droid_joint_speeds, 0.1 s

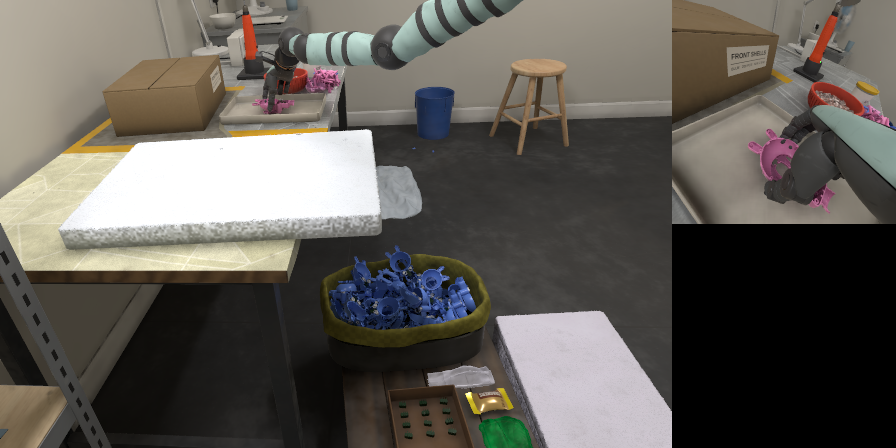R joints 29 53 42 23 -54 26, 657 -419 751, 30 10 -95, 31 -95 0, 54, tips 15 11 124, 24 81 126, 5 81 125, -11 40 61, -27 37 55. Torso joints 190. Base. Camera 281 1036 1218, 12 -84 -52, -99 -9 -7

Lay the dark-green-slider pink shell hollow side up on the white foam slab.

[0.00, 0.01, 0.05, 0.03, -0.05, -0.04, 0.59, 0.000, 0.000, 0.000, 0.000, 0.000, 0.000, 0.000, 0.000, 0.000, 0.000, 0.000, 0.000, 0.000, 0.000, 0.000, 0.000, 0.000, 0.000, 0.00]
